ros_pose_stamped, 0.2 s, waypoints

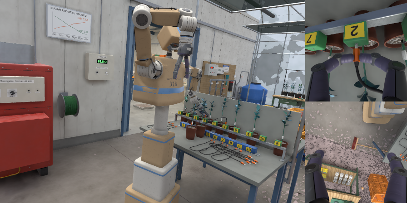R 274 -364 582, 0 0 -100, 0 100 0, 126, tips 0 -74 146, 0 74 147. L 141 715 156, 41 59 -69, -84 54 -3, 7, tips 0 13 130, 0 -11 130. Base. Camera 648 -1255 625, -49 85 -18, 85 52 9
right_pose: {position: {x: 0.2744, y: -0.3640, z: 0.5816}, orientation: {x: 0.000, y: -1.000, z: -0.001, w: 0.001}}
right_gripper: {position: 0.1261}
right_thumb: {thumb_x: 0.0000, thumb_y: -0.0744, thumb_z: 0.1461}
right_index: {index_x: 0.0000, index_y: 0.0736, index_z: 0.1467}
left_pose: {position: {x: 0.1411, y: 0.7154, z: 0.1564}, orientation: {x: -0.446, y: 0.805, z: 0.174, w: 0.351}}
left_gripper: {position: 0.0071}
left_thumb: {thumb_x: 0.0000, thumb_y: 0.0129, thumb_z: 0.1297}
left_index: {index_x: 0.0000, index_y: -0.0108, index_z: 0.1304}
base: {forward: 0.0000, left: 0.0000, turn_left: 0.000}

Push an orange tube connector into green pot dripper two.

right_pose: {position: {x: 0.2745, y: -0.3643, z: 0.5814}, orientation: {x: 0.000, y: -1.000, z: 0.000, w: 0.001}}
left_pose: {position: {x: 0.1414, y: 0.7150, z: 0.1530}, orientation: {x: -0.446, y: 0.805, z: 0.173, w: 0.351}}
left_gripper: {position: 0.0000}
left_thumb: {thumb_x: 0.0000, thumb_y: 0.0009, thumb_z: 0.1217}
left_index: {index_x: 0.0000, index_y: 0.0092, index_z: 0.1164}
base: {forward: 0.0001, left: 0.0000, turn_left: 0.000}
